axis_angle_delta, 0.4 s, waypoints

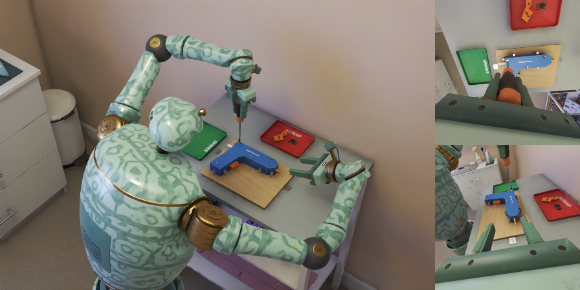R 566 -164 123, -24 88 -41, 96 27 -1, 56. L 526 93 202, -1 0 -100, -5 -100 0, 31. Base. Camera -444 -1041 1514, 43 56 -70, 79 -61 0

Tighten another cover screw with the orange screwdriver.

right position: 0.0 -0.1 0.0; rotation: 0.36 0.91 -0.21 0.5; gripper: 5.6
left position: 0.2 -0.3 0.1; rotation: 0.00 0.00 1.00 53.5; gripper: 0.0
base: 0.0 0.0 0.0
